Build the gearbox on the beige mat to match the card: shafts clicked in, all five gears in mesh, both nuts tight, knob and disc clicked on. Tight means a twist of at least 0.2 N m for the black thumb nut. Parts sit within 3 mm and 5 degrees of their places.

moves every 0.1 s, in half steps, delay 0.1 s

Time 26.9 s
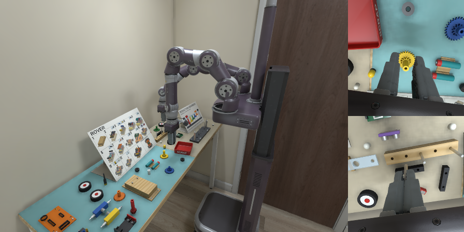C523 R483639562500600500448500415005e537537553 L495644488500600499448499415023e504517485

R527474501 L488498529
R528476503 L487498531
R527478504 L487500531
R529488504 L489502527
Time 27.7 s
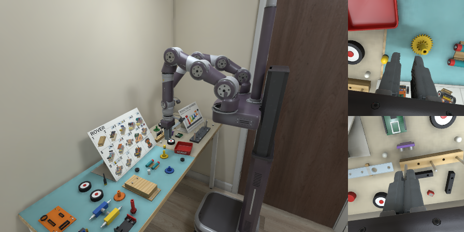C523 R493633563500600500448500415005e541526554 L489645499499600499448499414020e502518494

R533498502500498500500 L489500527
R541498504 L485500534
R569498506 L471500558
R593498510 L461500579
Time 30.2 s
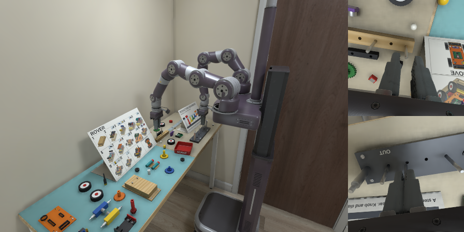C523 R559654571500600500448500414005e558528572 L469646540500600500448500414020e505536510

R499498496 L499498496
hold
hold
hold
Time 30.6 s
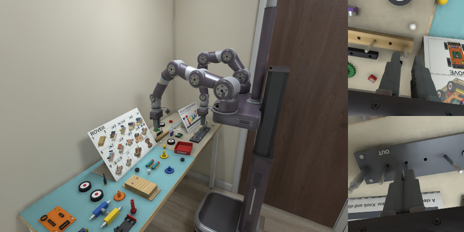C523 R559654570500600500448500414005e557528571 L469646539500600500448500415020e505536510

R502500499
R502502499
R502504499
R502506496
R502506496
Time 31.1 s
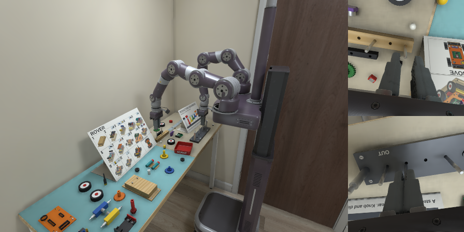C523 R559655570500600500448500414005e557528572 L469646539500600500448500414020e505536510

R502504499
R502504499
R502506499
R502506499
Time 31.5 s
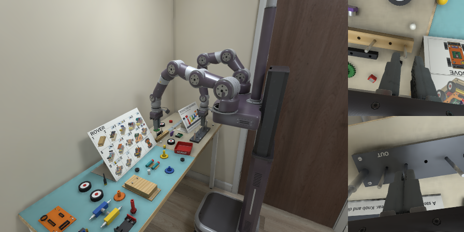C523 R559657570500600500448500414005e557530572 L469646539500600500448500414020e505536510

R502506499
R502506499
R502506499
R502508499
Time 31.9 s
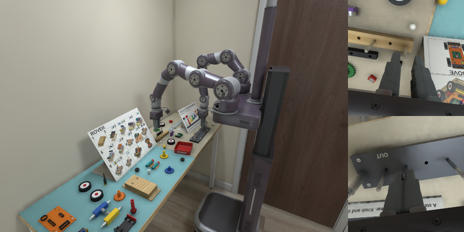C523 R559658570500600500448500414005e556531572 L469646539500600500448500414020e505536510

R502510499
R502512499
R502516499
R502514499
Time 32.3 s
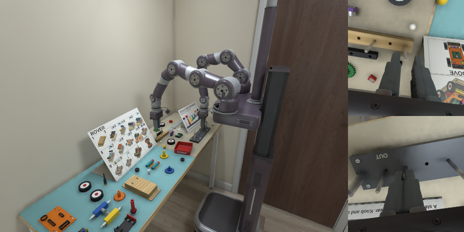C523 R559659570500600500448500414005e556533572 L469646539500600500448500414020e505536510

R502498499
hold
hold
hold
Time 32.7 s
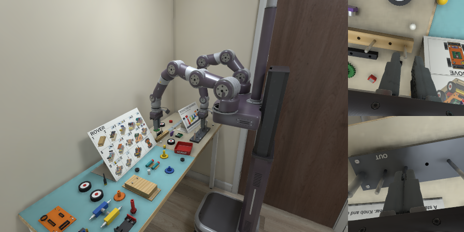C523 R559659570500600500448500414005e556533572 L469646539500600500448500414020e505536510

hold
hold
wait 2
R502496499
hold
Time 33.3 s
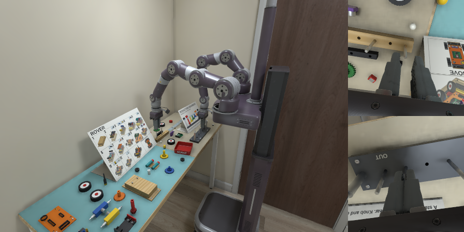C523 R559659570500600500448500414005e556533572 L469646539500600500448500414020e505536510

hold
R502498499500500500515
R502498499500500500513 L502502499
L502518499
R500496500 L501536497
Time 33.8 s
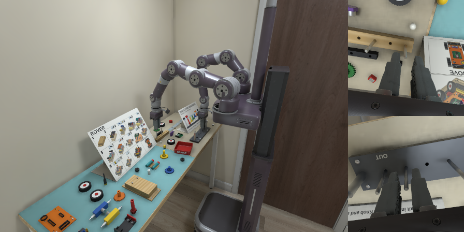C523 R559659570500600500448500414020e556533572 L469646539499600500448500414020e505536510

R500480500 L501546497
R501462497 L500546500
R501458497 L502538499
R502464499 L502530499
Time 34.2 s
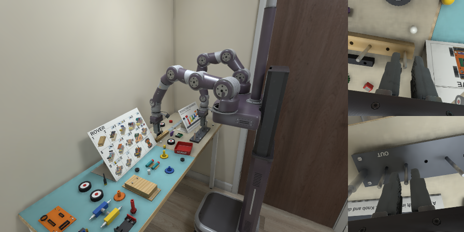C523 R559654570500600500448500414018e558526571 L469657539500600500448500414020e504546511

R502478499 L502516499
hold
L502500499
L502500499500500500480
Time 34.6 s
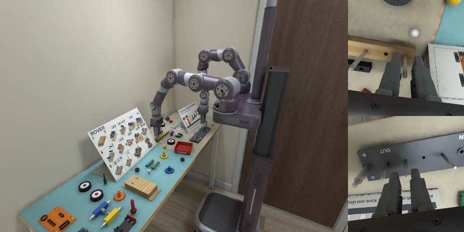C523 R559650570500600500448500414018e559524570 L469660539500600500448500414020e503548511

hold
hold
hold
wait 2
R511486509 L501466497
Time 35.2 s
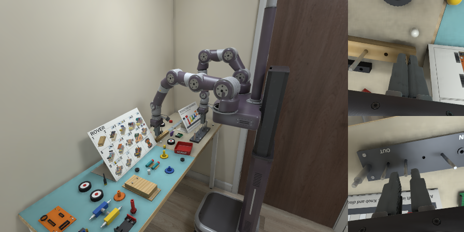C523 R559650570500600500448500414018e559524571 L469660539500600500448500414005e503548511

R523474523 L502430499
R541476540 L506404498
R555484553 L515396497
R558488558 L542410501
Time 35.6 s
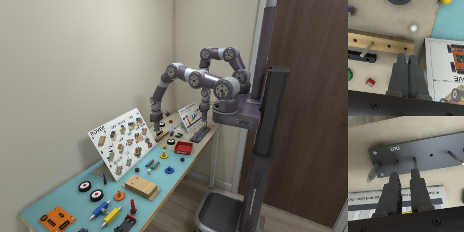C523 R563647575500600500449500414018e564520576 L469648539499600501448500415005e505537510

R554490555 L573438504
R544492545 L595466506
R532494529 L607488505
R517496515 L612498505
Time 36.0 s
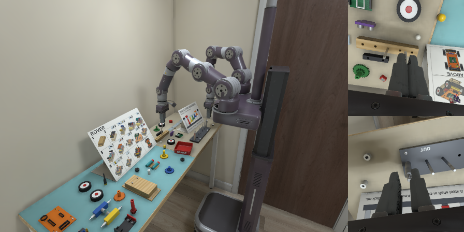C523 R575645588499600499449499414018e578518588 L485634541499600500448500414005e516518512

L613498504
R499498498 L613498504
L613500504
L613500504
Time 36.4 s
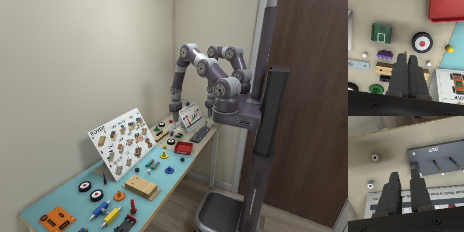C523 R577644589500600500448500414018e578518588 L506634542499600500448500414005e525514516

L614500505
L612500505
L609506504
L589526503
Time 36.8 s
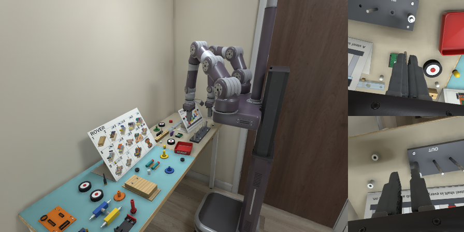C523 R577644589500600500448500414018e578518588 L531634544499600500448500414005e540511522

L564546503
L537560502
L518566498
L505562497
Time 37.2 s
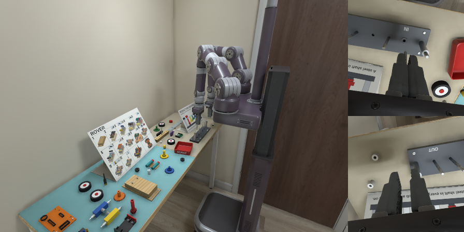C523 R577644589500600500448500414018e578518588 L545645545500600500448500414005e549521530

L501552497
L501530497
L502508499501500502500
hold
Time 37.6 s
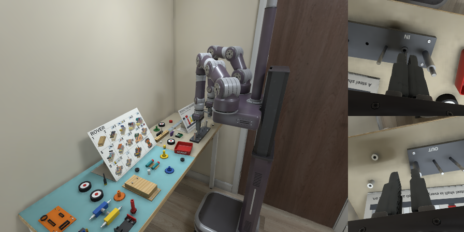C523 R577644589500600500448500414018e578518588 L545654545500600500448500414005e549528533

L501498497
hold
hold
hold
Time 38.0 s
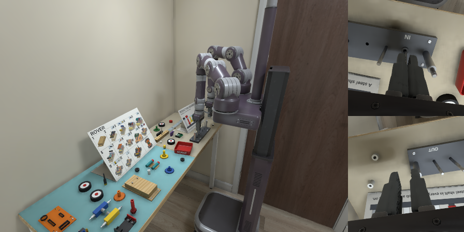C523 R577644589500600500448500414018e578518588 L546654545500600500448500415005e549528533

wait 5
L502502499
L500504500
L500504500
L501504497
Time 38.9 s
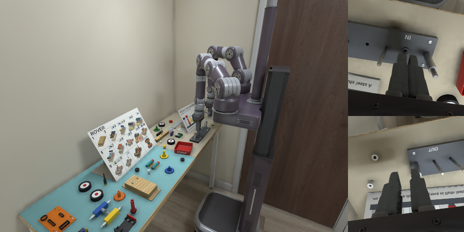C523 R577644589500600500448500414018e578518588 L546655545499600500448500414005e549529533

L501506497
L501506497
L501506497
L501506497
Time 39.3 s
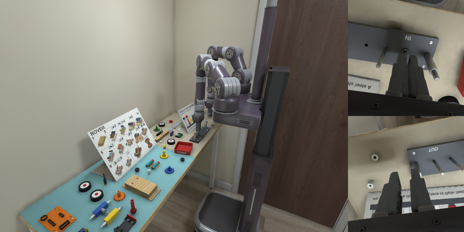C523 R577644589500600500448500414018e578518588 L546656545499600500448500415005e549530533

L501508497
L501510497
R501498497 L501510497
L501510497
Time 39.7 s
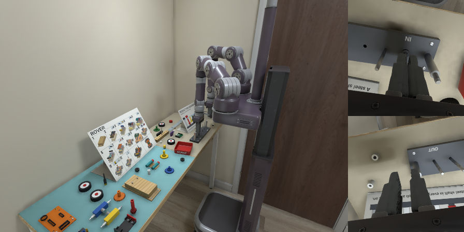C523 R577644589500600500448500414018e578518588 L545658545499600500448500415005e549532534

L501512497
L501514497
L501516497
L501512497
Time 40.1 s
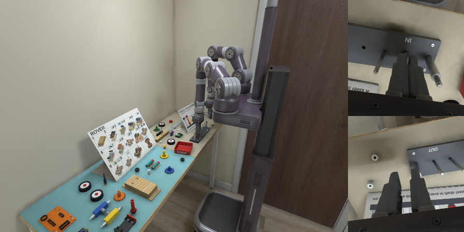C523 R577644589500600500448500414018e578518588 L545660545499600500448500414005e549534534

L501498497
hold
hold
hold
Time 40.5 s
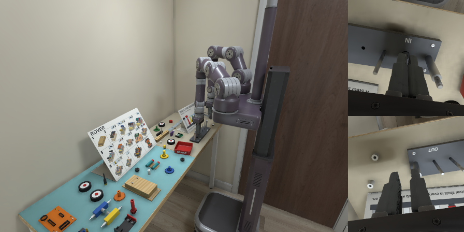C523 R577645589500600500448500414018e578518588 L545660545499600500448500414005e549534534

hold
hold
hold
hold
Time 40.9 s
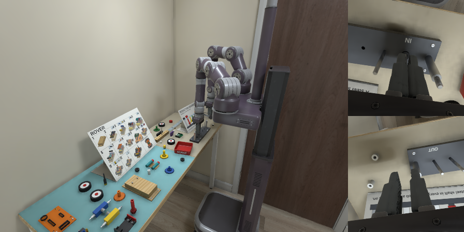C523 R577644589500600500448500414018e578518588 L545660545499600500448500415005e549534534

L502496499
hold
hold
L501496497502500499514
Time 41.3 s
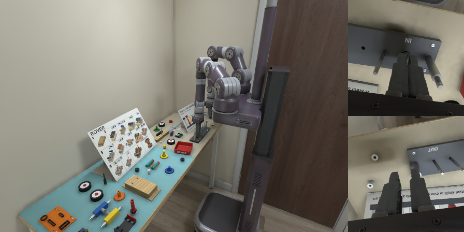C523 R577644589500600500448500414018e578518588 L545660545499600500448499415005e549534534

L501498497502500499513
hold
hold
hold
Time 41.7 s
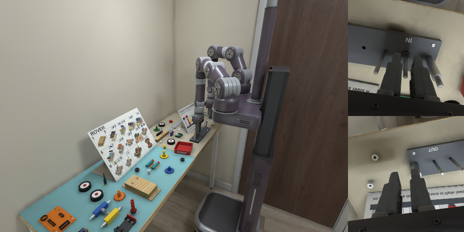C523 R577644589500600500448500414018e578518588 L545660546500600500448500415018e549533534

hold
L501496497
L502486496
L502472496
L501460497
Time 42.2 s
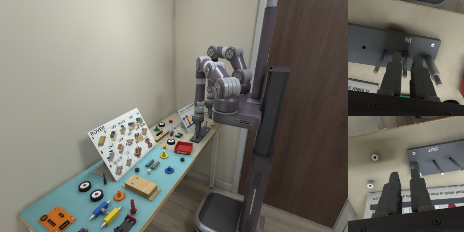C523 R577644589500600500448500414018e578518588 L545659545500600500448500415018e549532534

L494452499
L469454501
L440464507500500500505
L414480512
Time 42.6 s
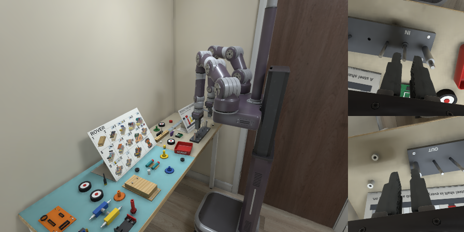C523 R577644589500600500448500414018e578518588 L543650546500600501448500415018e547524531

L402492512500500500497
L400496512
L400496512
L397498511
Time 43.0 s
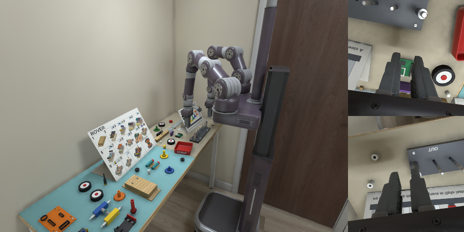C523 R576644589500600500448500414018e578518588 L523647549500600501448501415020e533524526

L396496514
L398496513
L397498511
L398498513
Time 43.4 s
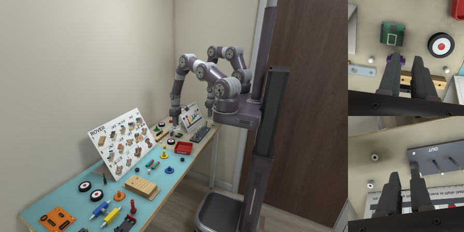C523 R577644589500600500448500414018e578518588 L501646552501600500448501415020e521529522

L401496514
L422498509
L443498505
L469498501
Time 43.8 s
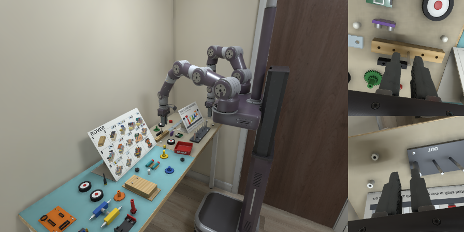C523 R576644589500600500448500414018e578518588 L480646554501600500448501415020e513538518

hold
hold
L502500499
hold
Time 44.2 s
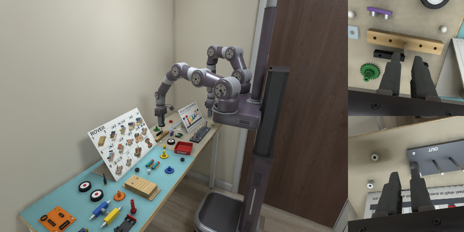C523 R577644589500600500448500414018e578518588 L476646555500600500448500415020e511540518

L501502497
L499518498
L500536500
L500546500
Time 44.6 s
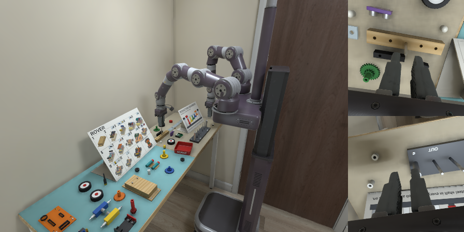C523 R577644589500600500448500414018e578518588 L476649555500600500448500415020e511544518

L499546498
L499540498
L501530497
L501516497
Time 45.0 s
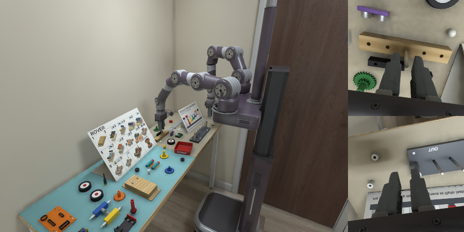C523 R577644589500600500448500414018e578518588 L476659555500600500448500415020e510553518

L502504499
hold
L501498497500502500480
hold
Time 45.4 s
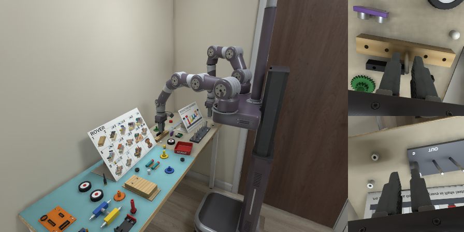C523 R577644589500600500448500414018e578518588 L476660555500600500448500415020e510554519

L501498497
hold
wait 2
R483498511 L501472497
R465500526 L501446497
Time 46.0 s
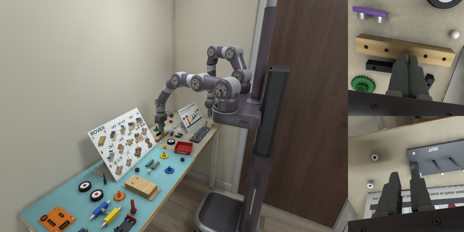C523 R577644589500600500448500414018e578518588 L476660555500600500447500415005e510554519

R451500538 L502432499
R442502546500500500540 L503432498
R439500548500500500540 L502432496
R439500546500500500540 L501432497
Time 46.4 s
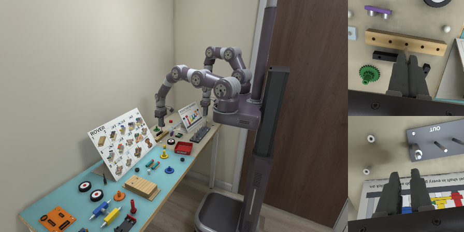C523 R566645597500600500448500414029e574519588 L476648555499600501447500415005e511542518

R454500536501500502532 L502440496
R468498524 L502450496
R483498511 L502470496
hold
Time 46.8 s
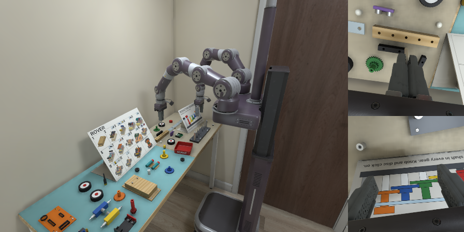C523 R556645606500600500448500414090e570522590 L476635555500600500447500415005e513532516

hold
hold
B497497500
B490488500
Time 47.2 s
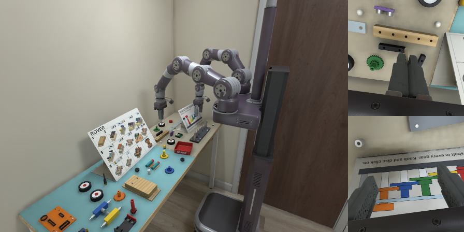C523 R555645606500600500448500414090e570522590 L476634555500600500447500415005e513531516

B480476500
B472466500
B468462500
B469463500
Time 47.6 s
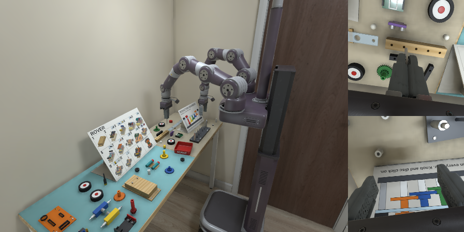C523 R572645612500600500448500414090e587522595 L493634560500600500447500415005e529530522

B475470500
B486483500
hold
hold
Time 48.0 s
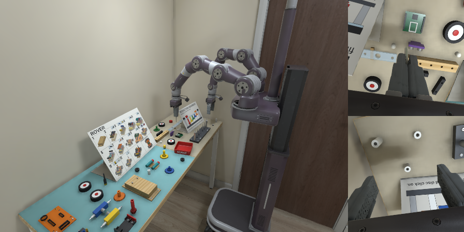C523 R583645616499600500449499414090e597522599 L504633565499600500447499415005e539531525

hold
R506498501
hold
hold
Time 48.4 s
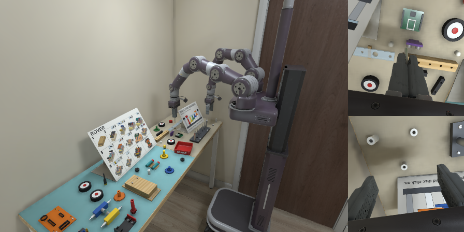C523 R581645615500600500448500414090e597522599 L502634564500600500447500415005e539531525

hold
hold
L530500494
L569498495
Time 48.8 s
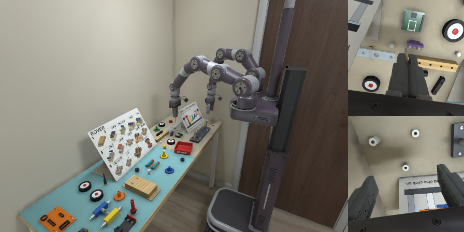C523 R582645615500600500449500414090e597522599 L503634564500600500447500415005e539531525

L598496495
L609496494
L613498492
L610500491
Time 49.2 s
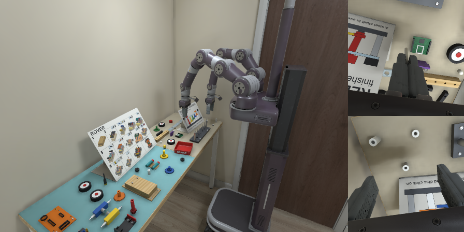C523 R582645615500600500448500414090e597522599 L524634564499600501447500415005e548522528

L610504491499498498500
L605510492
L585530494
L557548495
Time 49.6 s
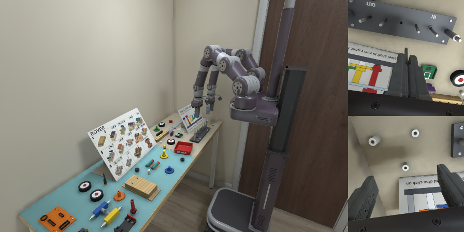C523 R582645615500600500449500414090e597522599 L547636563499600500448499415005e561517532

L529562497
L511568498
L503562498
L501554497
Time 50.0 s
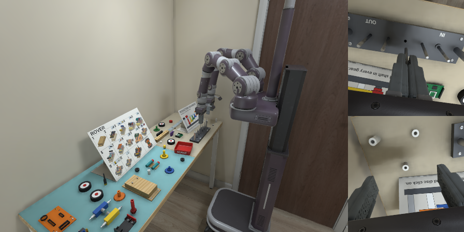C523 R582645615500600500449500414090e597522599 L553651562500600499448499414005e563529538

L501530497
L501508497
hold
hold
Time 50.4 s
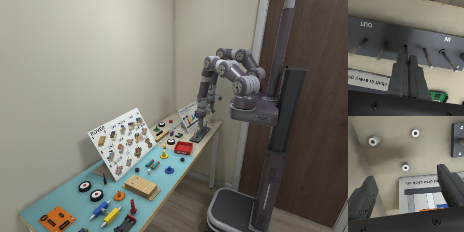C523 R582645615500600500448500414090e597522599 L553655562500600500448500415005e563533539

hold
L502502499
L503504498
L503504498
L503502498
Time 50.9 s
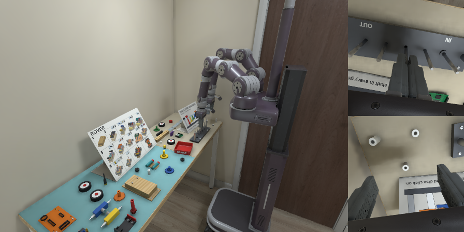C523 R582645615500600500448500414090e597522599 L553656562500600500448500415005e563533539

L502504499
L501506497
L501506497
L501504497
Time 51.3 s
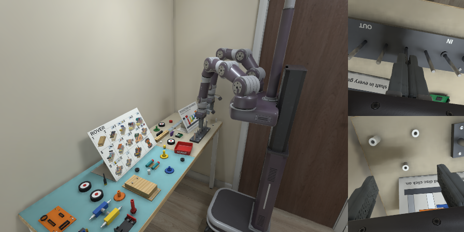C523 R582645615500600500448500414090e597522599 L553658563500600500448500415005e563534540

L501504497
L501506497
L501506497
L501506497
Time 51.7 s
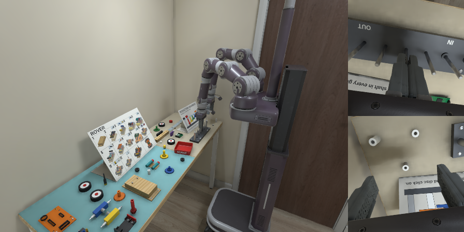C523 R582645615500600500448500414090e597522599 L553659562500600500448500415005e563535540

L501510497
L501512497
L501514497
L501516497
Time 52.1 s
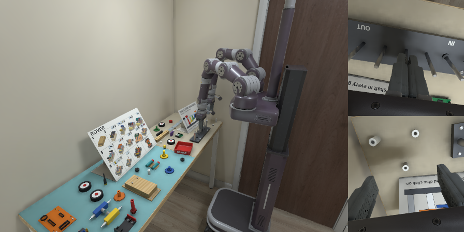C523 R582645615500600500448500414090e597522599 L553660562500600500448500415005e563537540

hold
L501498497
hold
hold
